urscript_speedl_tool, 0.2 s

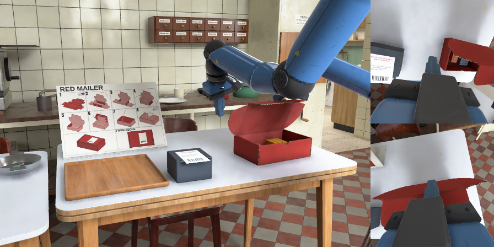R 356 184 1279, -31 68 67, 91 0 42, 0. L 119 211 1141, 10 92 37, 88 -26 40, 0. Base. Camera 1165, 0 22 98, 100 0 0

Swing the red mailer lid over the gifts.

speedl(in_tool([-0.117, 0.000, -0.027, 0.00, -0.12, 0.01]), a=5) # right
rq_move(255) # right
speedl(in_tool([0.000, 0.000, 0.000, 0.00, 0.00, 0.00]), a=5) # left
rq_move(255) # left
set_base([0.000, 0.000, 0.00])
